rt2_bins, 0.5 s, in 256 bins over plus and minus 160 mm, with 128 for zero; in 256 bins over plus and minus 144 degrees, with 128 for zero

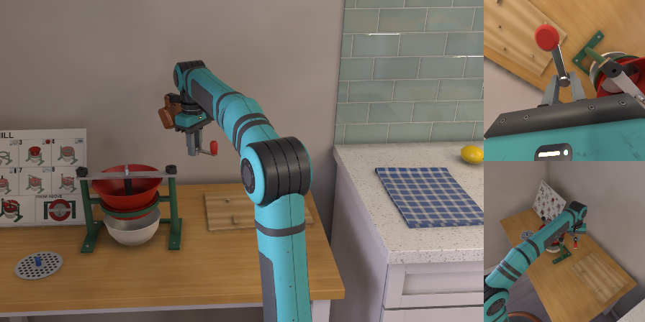R 724 103 252, 0 0 -100, -68 73 0, 21. Camera -683 284 902, 88 -20 -44, -23 -97 0

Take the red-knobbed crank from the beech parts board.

0 113 220 151 128 128 115 255
